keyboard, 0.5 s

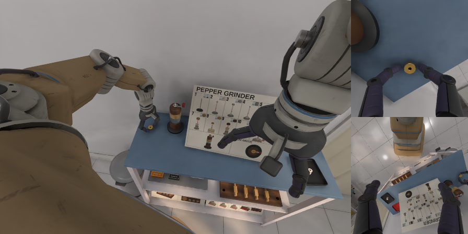R 156 306 140, 0 100 0, -75 0 66, 126, tips 0 -74 146, 0 74 147. L -132 695 529, 0 100 0, -71 0 -70, 38, tips 0 28 146, 0 -27 146. Base. Head 41 49. Camera 713, 0 76 65, 100 0 0

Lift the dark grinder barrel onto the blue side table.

L> d18 r18 s8 k11 q26 l20 z44 thumb 0 21 0 index 0 -21 0
